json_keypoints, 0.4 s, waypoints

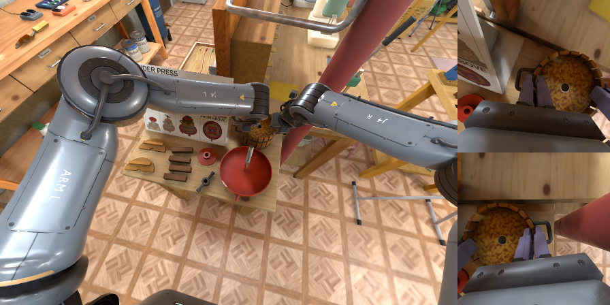R 670 -91 108, 46 8 -89, 18 -98 0, 10. L 643 49 109, 45 10 -89, 21 -98 0, 10. Base. Camera 221 15 645, 45 11 -89, 24 -97 0
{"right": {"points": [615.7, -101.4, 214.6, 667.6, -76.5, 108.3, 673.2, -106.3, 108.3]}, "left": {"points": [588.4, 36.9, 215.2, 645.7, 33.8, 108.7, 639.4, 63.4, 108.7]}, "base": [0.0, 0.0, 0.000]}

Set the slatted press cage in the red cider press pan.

{"right": {"points": [586.0, -95.5, 343.8, 639.9, -79.6, 237.3, 642.2, -99.9, 237.4]}, "left": {"points": [568.6, 47.0, 343.6, 625.4, 43.6, 237.5, 623.1, 63.6, 237.5]}, "base": [0.0, 0.1, 0.000]}
